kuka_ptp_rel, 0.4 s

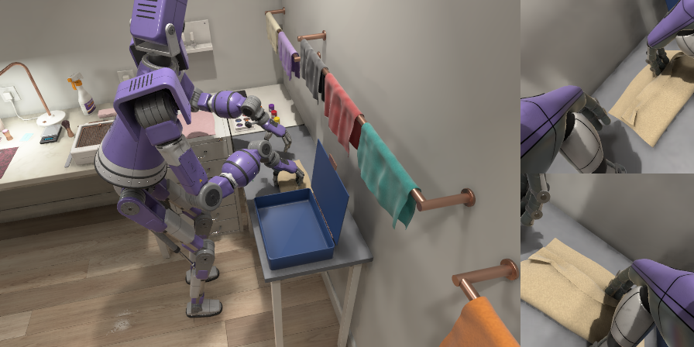R joints 34 13 -43 97 -8 -70 46, 458 -35 737, -1 0 -100, 100 1 -1, 75, tips 15 2 124, 21 92 125, 4 92 125, -12 92 122. L joints 30 32 -30 109 21 -63 18, 453 141 778, -1 0 -100, -94 34 0, 59, tips 15 -9 124, 21 -84 125, 4 -84 125, -12 -84 122. Torso joints 459. Base. Camera 232 -1137 1757, 8 75 -65, 99 -16 -6

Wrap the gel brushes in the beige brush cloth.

R: PTP_REL {A1 -0.47, A2 0.20, A3 -0.05, A4 0.62, A5 -0.23, A6 -0.16, A7 0.12}
R: GRIP(48.7)
R: SET_thumb({thumb_x 0.0, thumb_y 14.0, thumb_z 0.0})
R: SET_index({index_x 0.0, index_y -13.8, index_z 0.0})
R: SET_middle({middle_x 0.0, middle_y -13.9, middle_z 0.0})
R: SET_ring({ring_x 0.0, ring_y -11.9, ring_z 0.2})
